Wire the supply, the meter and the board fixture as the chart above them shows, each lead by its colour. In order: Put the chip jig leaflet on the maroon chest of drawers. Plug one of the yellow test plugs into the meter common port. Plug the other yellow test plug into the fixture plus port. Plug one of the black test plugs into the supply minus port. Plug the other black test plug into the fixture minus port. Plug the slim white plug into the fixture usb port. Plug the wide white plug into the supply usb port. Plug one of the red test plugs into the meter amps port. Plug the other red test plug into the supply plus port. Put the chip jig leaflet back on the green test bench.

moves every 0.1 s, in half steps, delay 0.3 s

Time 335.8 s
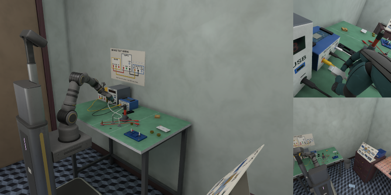C517 R425643683530588536576500435005t515526590i515550592m506538554e382579608

hold
hold
R514498510496502499500e514512514
R523498519494502499500
R526500524492502499500
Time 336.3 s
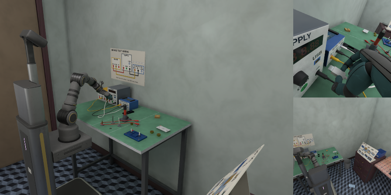C517 R424642688530588537576500436005t515526590i515550592m506538554e382581611

R521500521496502499500
R514500512
hold
hold
hold
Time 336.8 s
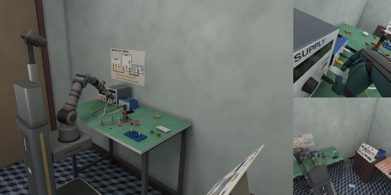C517 R428642692532589532575497434005t515526590i515550592m506538554e385585616

R503498504
R503498506500498498500
R505500507
R505500507
R507498507
R505494507
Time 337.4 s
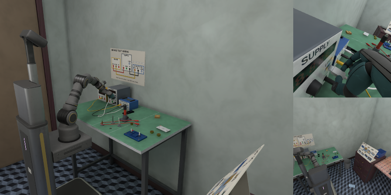C517 R428642693533589533576496435005t515526590i515550592m506538554e386585617

R505494503
Rt500505499i501495497
Ri502494496m500500499
Rt501507498i502493495
Ri501492495
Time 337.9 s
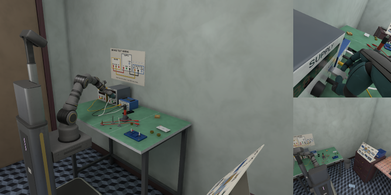C517 R429642694533589533576496435005t515526590i515550592m506538554e386586618

Rt502510496i501490494
R503498504t503515493i503485491
R505496507t502515493i503486492
R510496513t502516492i503485491
R514496514
